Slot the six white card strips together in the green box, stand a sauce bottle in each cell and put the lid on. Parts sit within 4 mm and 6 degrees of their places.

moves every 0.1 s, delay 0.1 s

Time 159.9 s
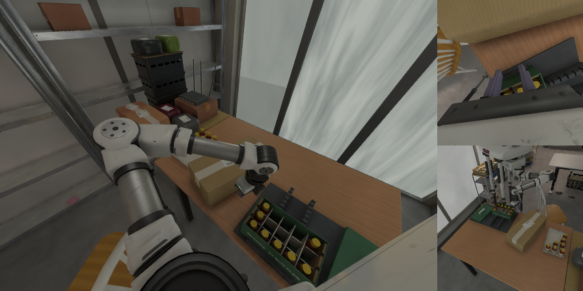C541 R527630326491598516585499553036e447554312 E479541

R461496546501504501500
R461497546501504501500
R461499545502504501500
R461499545502504501500
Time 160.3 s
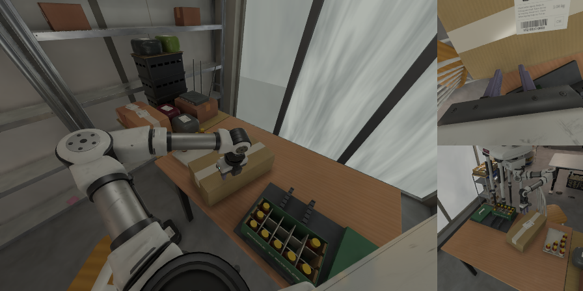C541 R511629345491598517587500548036e435555302 E479541

R461499545501504501500
R461500546501504500500
R462500546502504500500
R462500546502504501500
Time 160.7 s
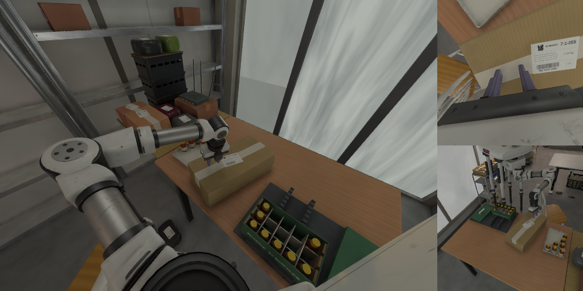C541 R495628364492598519590499543036e430558298 E479541

R461500545501504501500
R461501546501504501500
R461501546502504501500
R462501546502504501500
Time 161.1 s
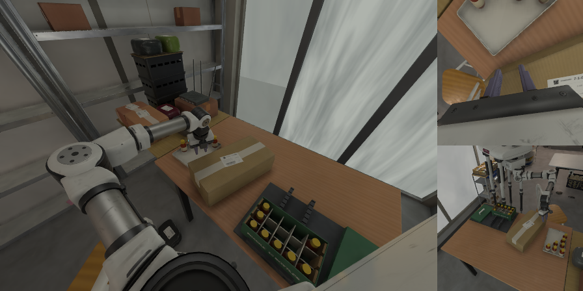C541 R478629382492598521592500538036e429561298 E479541

R462502546502504501500
R462504546501504501500
R462506546501504501500
R463509545502504500500
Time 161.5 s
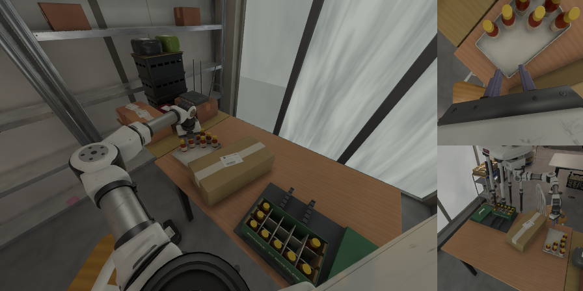C541 R462630401492597522595500533036e433566303 E479541

R464512545502503500500
R470515538502503501500
R481518526
R490515514501502501500
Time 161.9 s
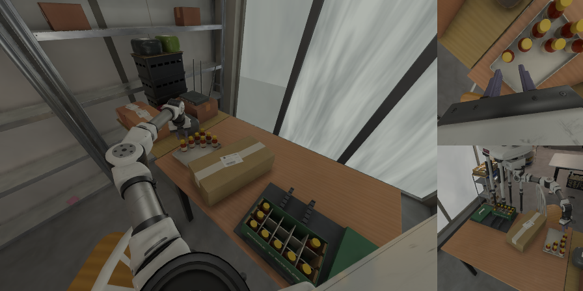C541 R448635417493597524596500528036e442573313 E479541

R497508506
hold
R501500500
hold
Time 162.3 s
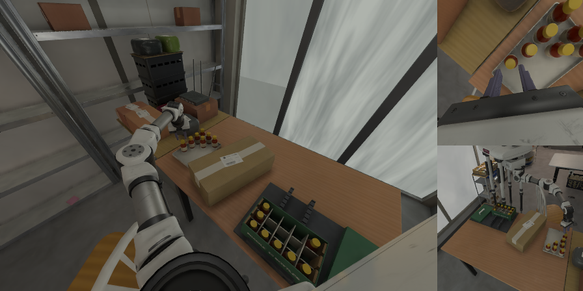C541 R446638420493597525596500527036e446576315 E479541

hold
hold
R500509503
R499519506
R499525507
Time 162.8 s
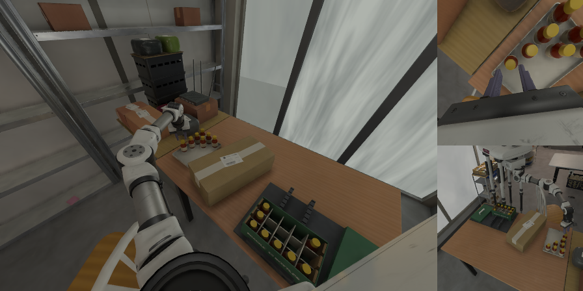C541 R446641421493597525596500527036e446577316 E479541

R499523506500500500485
R499514504
hold
R500500501
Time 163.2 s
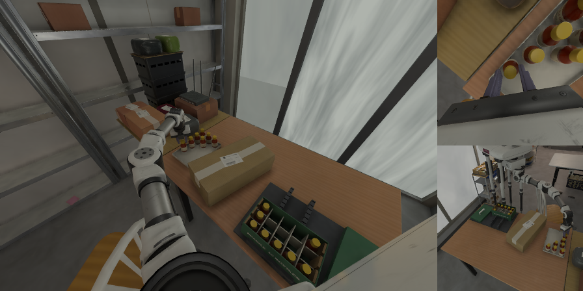C541 R446648423493597525596500527030e450582318 E479541

R500500500
hold
R500500500500500500496
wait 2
R500478500
R501456499
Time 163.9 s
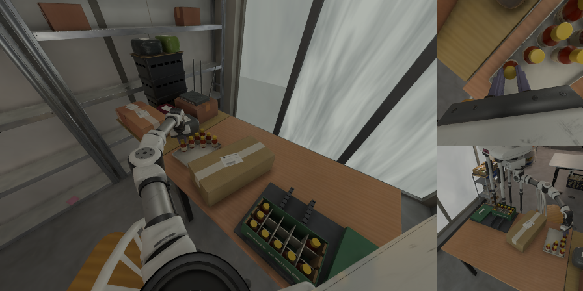C541 R446648423493597525596500527024e450582318 E479541

R505443494500504500500
R512446488500508500500
R521453479500509500500
R529461471500510500500
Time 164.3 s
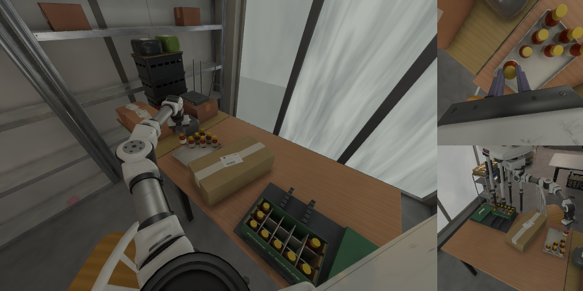C541 R448629420494596526598500522024e446572315 E479541

R535470465500510499500
R538478462499510499500
R540485460499510499500e481489479
R541489459499510500500e484491481
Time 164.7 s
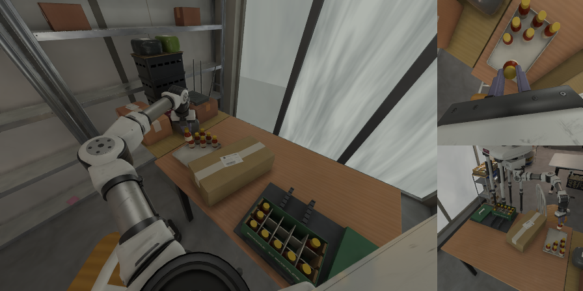C541 R462615407498596527600500508024e436562306 E479541

R542491458500510500500
R542493458500510500500
R543496458499510499500
R543498458499510499500
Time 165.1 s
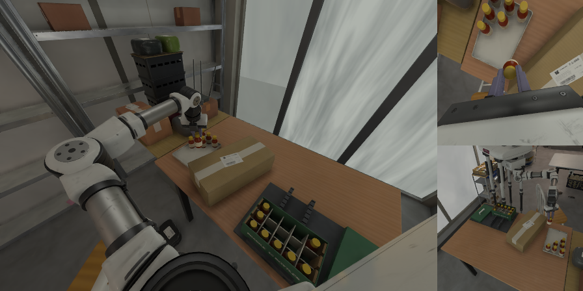C541 R478611390501596527600501494024e430558298 E479541

R543499458499510499500
R542500458499510499500
R542500458500510499500
R542501459500509500500
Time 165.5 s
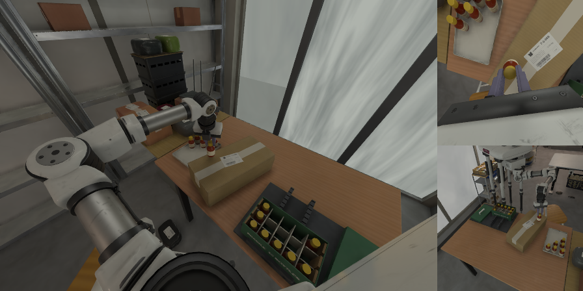C541 R496611373505597525598500480024e428555295 E479541

R542501458500509500500
R543500458499510500500
R542500458499510499500
R542501458499510499500
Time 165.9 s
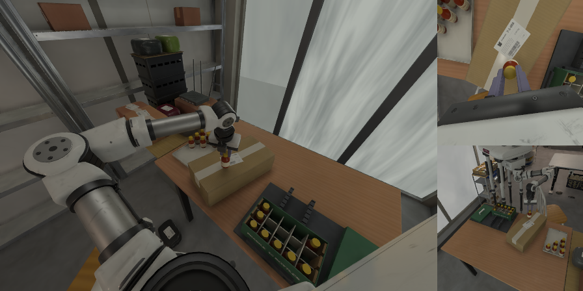C541 R513611355508597525594500467024e430552296 E479541

R542501458500510500500e515497515
R542501458500510500500
R541502459500510500500
R541503459500510500500
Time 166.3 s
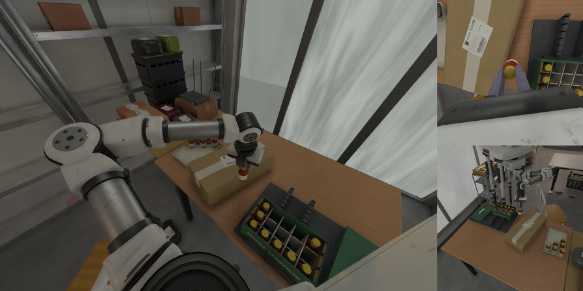C541 R531611338512597523589500454024e436550301 E479541

R541505458499510499500
R541507459499510499500e534507528
R540510460500510500500e538515532
R538513462500509500500e541513530
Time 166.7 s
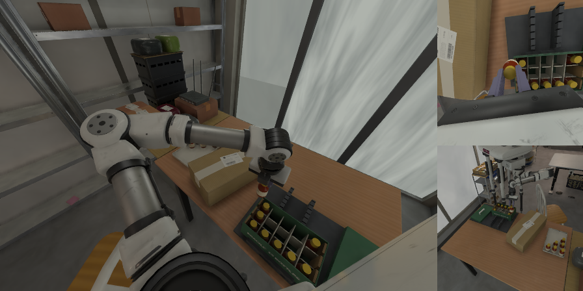C541 R547613321515597521581500442024e449549311 E479541

R528516471500507500500e533508521
R517516482499505499500e522505511
R508511492499503499500
hold
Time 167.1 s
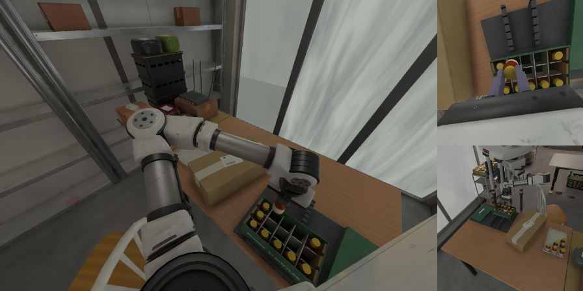C541 R559619309517597519575500434024e463553320 E479541

hold
hold
hold
R499503501
R499506501
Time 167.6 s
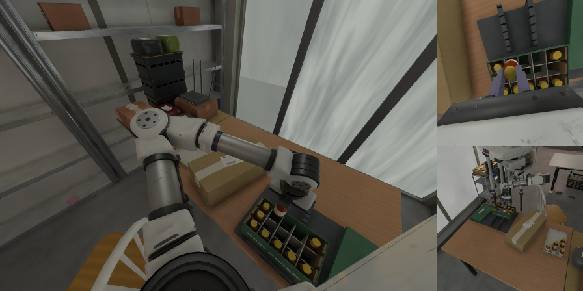C541 R560620308518597518574499433024e463553321 E479541

R499510500
R500514500
R500521500
R500526500
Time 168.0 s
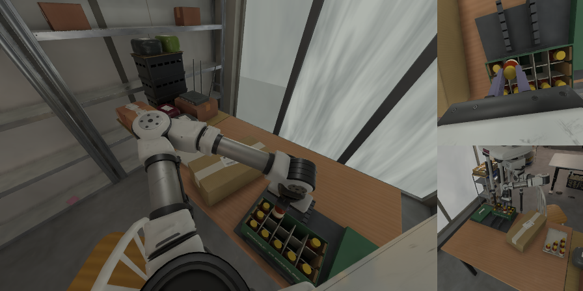C541 R560625308518597518574499433024e463555321 E479541

R500530500
R500532500
R500531500
R500528499
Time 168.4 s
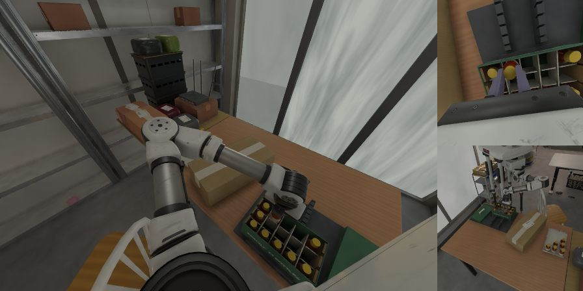C541 R560638308518597518574499433024e465561323 E479541

R500519500
R500510500
hold
hold
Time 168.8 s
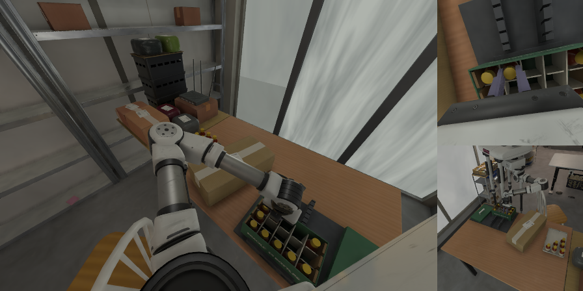C541 R560645308518597519574499433024e467566325 E479541

R500501500500500500510
hold
hold
hold
R499498500
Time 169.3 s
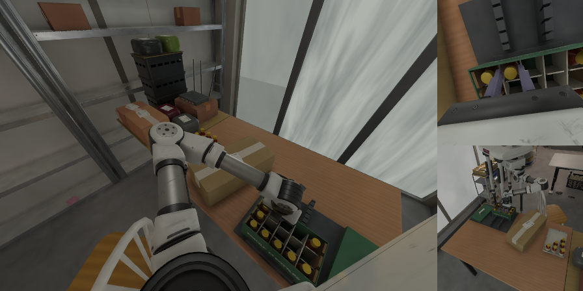C541 R560645308518597519574500433034e467566325 E479541

R497486498
R494474498
R489469512501497500500
R483471529501493500503
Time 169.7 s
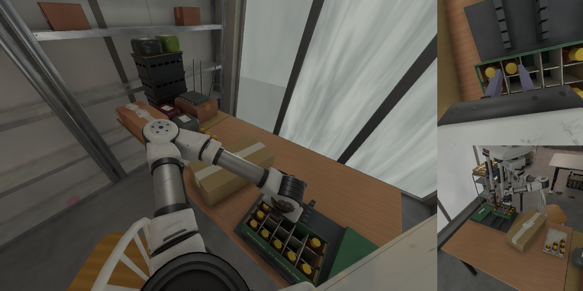C541 R558638308518597519574499433034e465562324 E479541

R479479542500492500500
R477486547500492500500
R475492550501492500500
R475494550501491500500
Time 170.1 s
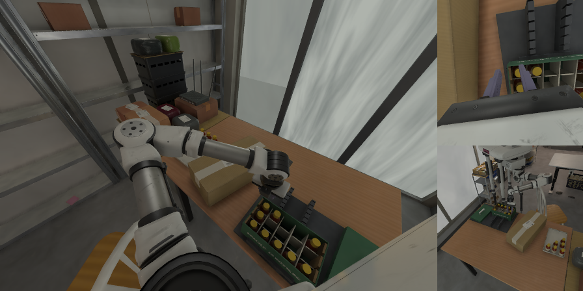C541 R550630325516596521581500442037e453558317 E479541

R475496550501491500500
R475496550501492500500
R475497551502492500500
R475498550502492500500
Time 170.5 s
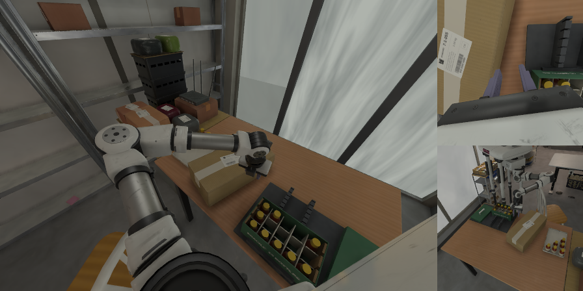C541 R539628346513596524588500452037e445559312 E479541

R475499550501491500500
R475500550501491500500
R475500551501492500500
R475500550502492499500
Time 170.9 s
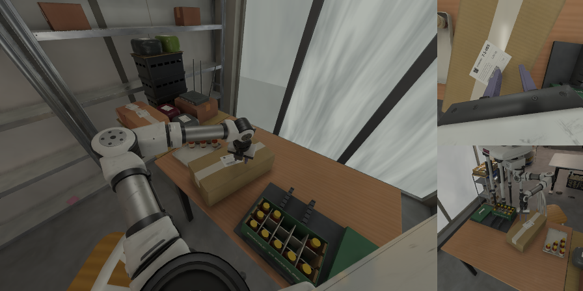C541 R529628367510596527593501463037e443560311 E479541

R475500550502492499500
R475500550501492500500
R475500550501492500500
R475500550501491500500
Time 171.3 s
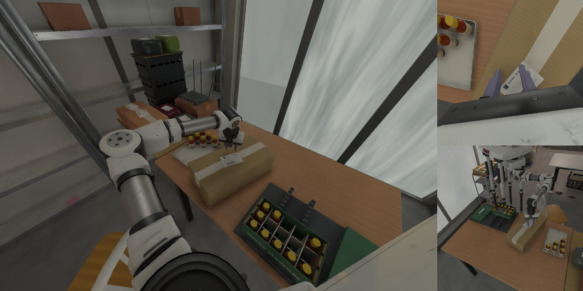C541 R518628388508595529597500474037e444563313 E479541

R475501550502491500500
R476502550502492500500
R476504550502492500500
R475507550501491500500
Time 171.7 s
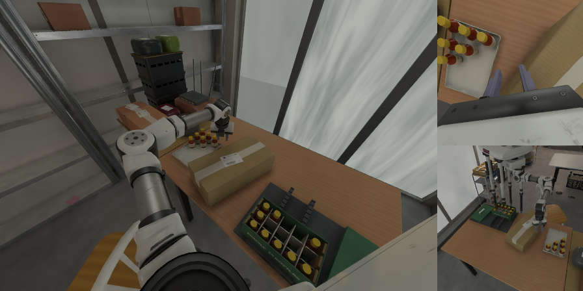C541 R507629408504595531599500486037e450567317 E479541

R476511548501491500500
R479515544502492500500
R486518532502494500500
R492518518501496500500
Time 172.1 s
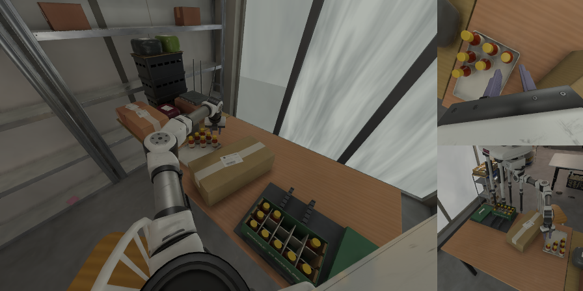C541 R498634427501595532600500498037e462573324 E479541

R497512508
hold
hold
hold
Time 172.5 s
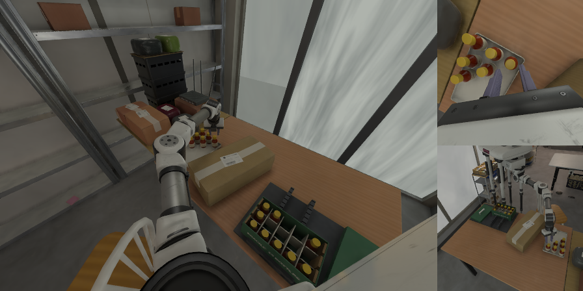C541 R496638430500594533600500500037e467576326 E479541

hold
R500510503
R500521506
R500526508
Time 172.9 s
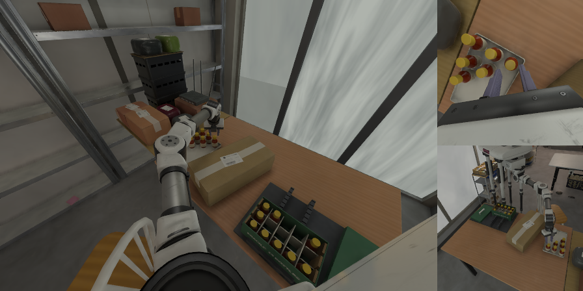C541 R496640431500594533600500500037e467577326 E479541

R500523508500500500484
R500514505
hold
R500500501
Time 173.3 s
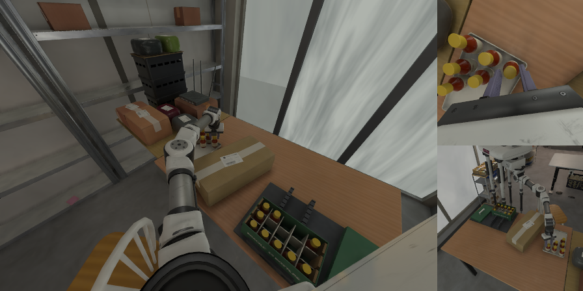C541 R496648433500594533600500500036e472583328 E479541

hold
hold
hold
R500478500500500500496
R501456499
